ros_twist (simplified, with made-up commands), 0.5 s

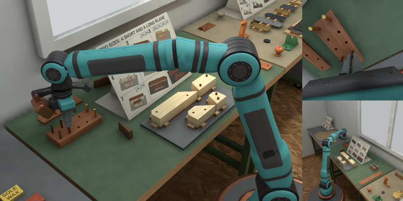R 824 97 925, 0 0 -100, -65 76 0, 7. Base. Camera 340 978 1730, 17 -79 -60, -98 -20 -1

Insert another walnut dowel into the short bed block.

twist: {linear: {x: -0.112, y: -0.045, z: 0.093}, angular: {x: 0.00, y: 0.00, z: 0.00}}
gripper: {position: 0.000}
cmd_vel: {linear: {x: 0.000, y: 0.000}, angular: {z: 0.000}}
